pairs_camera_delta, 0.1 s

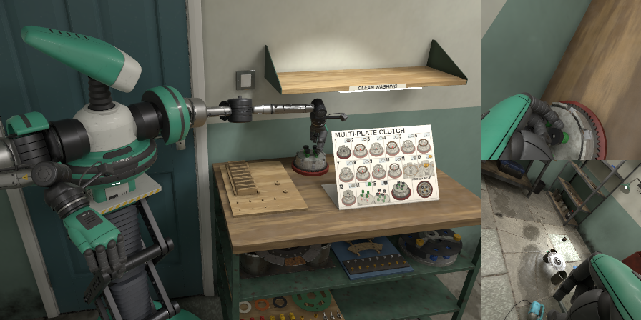R -251 219 740, 10 93 36, 80 14 -59, 5, tips 15 32 125, 16 61 126, 7 43 74, -10 40 66, -21 39 59. L 352 -44 1645, -9 96 27, -36 22 -91, 28, tips 15 -19 124, 16 -79 126, 6 -44 74, -10 -40 66, -22 -39 60. Base. Camera 801, 0 -90 -44

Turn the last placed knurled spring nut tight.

R: position x=+0 y=+0 z=+0 grip=+1 thumb thumb_x=+0 thumb_y=+0 thumb_z=+0 index index_x=+1 index_y=+0 index_z=+0 middle middle_x=+0 middle_y=+0 middle_z=+0 ring ring_x=+0 ring_y=+0 ring_z=+0 little little_x=+0 little_y=+0 little_z=+0 | L: position x=+1 y=+2 z=-10 rotation rx=-0.1 ry=+0.0 rz=+0.0 grip=-3 thumb thumb_x=+0 thumb_y=+0 thumb_z=+0 index index_x=+0 index_y=+5 index_z=+0 middle middle_x=+0 middle_y=+0 middle_z=-1 ring ring_x=+0 ring_y=+0 ring_z=+0 little little_x=+0 little_y=+0 little_z=+0 | base forward=+0 left=+0 turn_left=+0.0
